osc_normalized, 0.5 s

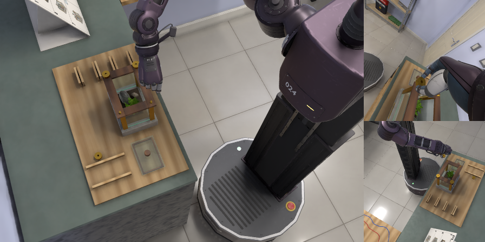R 303 -331 1091, -1 0 -100, 47 88 0, 11, tips 13 21 104, 13 53 106, 5 38 53, -9 36 47, -18 36 43. Base. Camera 608 139 2066, -27 -31 -91, -79 62 2

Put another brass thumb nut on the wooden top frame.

[-0.017, 0.000, 0.005, 0.000, -0.003, 0.000, 1.00, 0.000, 0.000, 0.000, 0.000, 0.000, 0.000, 0.000, 0.000, 0.000, 0.000, 0.000, 0.000, 0.000, 0.000, 0.000, 0.124, -0.017, 0.041]
